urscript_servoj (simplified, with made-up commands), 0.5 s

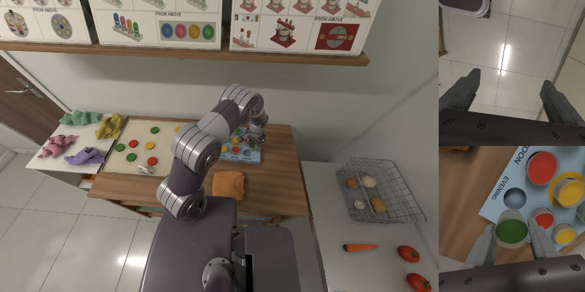R joints 126 33 40 73 -3 28 15, -207 -552 122, -8 -7 -99, 67 -74 0, 49. L joints 43 17 33 100 0 31 -43, 321 432 192, 0 0 -100, 0 100 0, 94. Torso joints 810. Base. Head -86 57. Camera -56 -70 842, 4 -54 -84, -100 -7 0
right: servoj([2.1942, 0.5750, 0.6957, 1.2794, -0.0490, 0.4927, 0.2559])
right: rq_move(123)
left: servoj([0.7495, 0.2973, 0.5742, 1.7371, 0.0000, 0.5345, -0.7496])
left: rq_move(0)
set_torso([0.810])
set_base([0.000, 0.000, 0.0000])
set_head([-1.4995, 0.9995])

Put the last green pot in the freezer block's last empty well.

right: servoj([2.1729, 0.6171, 0.6696, 1.2589, -0.0011, 0.5839, 0.0625])
right: rq_move(139)
set_head([-1.4977, 0.9996])
